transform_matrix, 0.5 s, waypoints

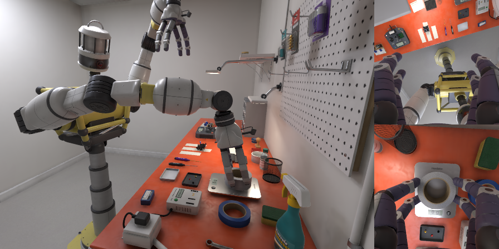R 1008 -60 920, 26 8 -96, 28 -96 0, 92, tips 30 -59 234, 29 59 234, -29 59 234, -29 -59 234. L 535 200 1499, 0 0 -100, -7 -100 0, 202, tips 29 117 235, 29 -117 234, -29 -117 234, -29 117 234. Camera 1146 -841 1333, -44 87 -24, 89 45 0
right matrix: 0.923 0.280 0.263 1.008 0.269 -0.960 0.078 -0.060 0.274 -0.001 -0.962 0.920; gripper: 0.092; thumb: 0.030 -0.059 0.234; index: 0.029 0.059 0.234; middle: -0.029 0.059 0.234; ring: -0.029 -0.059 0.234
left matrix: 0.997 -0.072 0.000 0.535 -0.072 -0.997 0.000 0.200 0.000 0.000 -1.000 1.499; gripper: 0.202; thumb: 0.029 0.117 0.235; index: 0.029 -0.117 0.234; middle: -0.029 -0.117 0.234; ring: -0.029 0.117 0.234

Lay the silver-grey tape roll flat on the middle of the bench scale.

right matrix: 0.923 0.281 0.264 1.008 0.270 -0.960 0.078 -0.059 0.276 -0.001 -0.961 0.911; gripper: 0.094; thumb: 0.030 -0.061 0.234; index: 0.029 0.061 0.234; middle: -0.029 0.061 0.234; ring: -0.029 -0.062 0.234
left matrix: 0.997 -0.072 0.001 0.535 -0.072 -0.997 0.000 0.200 0.001 0.000 -1.000 1.499
